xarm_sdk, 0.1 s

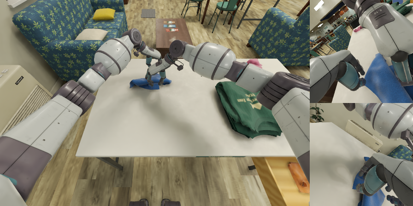R 748 -7 852, -1 2 -100, 1 100 2, 28, tips 21 34 154, 30 82 155, 6 82 154. L 885 4 856, 0 -2 -100, -26 96 -2, 10, tips 22 -43 153, 30 -73 155, 6 -74 154. Base. Head 0 55. Camera 191 0 1425, 57 0 -82, 0 -100 0
right.set_servo_cartesian([748.3, -6.9, 851.9, 179.1, -0.4, 179.6])
right.set_gripper_position(202)
right.move_thumb(21.0, 33.5, 153.6)
right.move_index(29.8, 82.1, 154.5)
right.move_middle(5.8, 82.3, 154.4)
left.set_servo_cartesian([884.7, 4.0, 856.5, -178.6, -0.1, -164.9])
left.set_gripper_position(72)
left.move_thumb(21.8, -42.8, 152.8)
left.move_index(29.9, -73.2, 154.7)
left.move_middle(5.7, -73.6, 154.4)
base.move(0.0, 0.0, 0.0)
head.move(0.0, 55.0)

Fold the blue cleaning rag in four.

right.set_servo_cartesian([748.3, -6.9, 847.4, 179.1, -0.4, 179.6])
right.move_thumb(21.2, 32.9, 153.5)
right.move_middle(5.8, 82.2, 154.4)
left.set_servo_cartesian([884.2, 4.0, 851.9, -178.6, -0.1, -164.9])
left.set_gripper_position(75)
left.move_index(29.9, -72.9, 154.8)
left.move_middle(5.7, -73.5, 154.9)
base.move(-0.2, -0.2, 0.0)
head.move(0.0, 54.9)
